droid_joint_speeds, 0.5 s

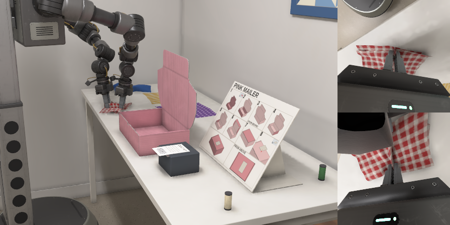R joints 74 0 -126 75 -45 1 38, 449 -18 795, -11 14 -98, 77 64 1, 4. L joints 62 12 -108 95 -58 -35 117, 396 44 795, 11 -14 -98, 77 64 0, 7. Torso joints 857. Base. Camera -376 -2002 1412, 47 84 -29, 87 -49 1

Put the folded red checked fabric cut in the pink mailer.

[0.05, 0.02, 0.03, 0.08, -0.05, 0.01, 0.03, 0.95, 0.04, 0.00, 0.03, 0.09, -0.09, -0.02, 0.12, 0.95, 0.001, 0.000, 0.000, 0.000]
